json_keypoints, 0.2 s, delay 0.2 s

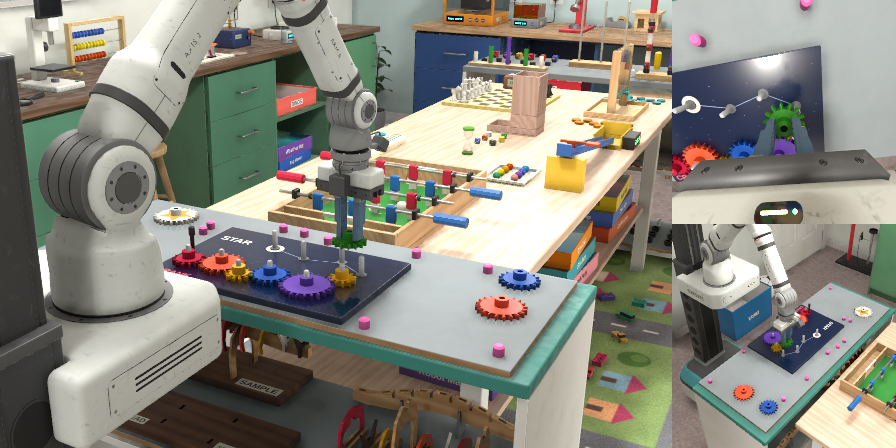R 570 -84 107, 0 1 -100, -7 -100 -1, 23. Base. Camera -703 -770 637, 82 46 -34, 49 -87 0
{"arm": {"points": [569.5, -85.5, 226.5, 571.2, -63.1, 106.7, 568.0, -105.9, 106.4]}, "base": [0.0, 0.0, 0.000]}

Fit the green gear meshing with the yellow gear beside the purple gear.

{"arm": {"points": [572.6, -109.2, 215.7, 573.6, -98.7, 95.7, 572.1, -118.7, 95.6]}, "base": [0.1, 0.0, 0.000]}
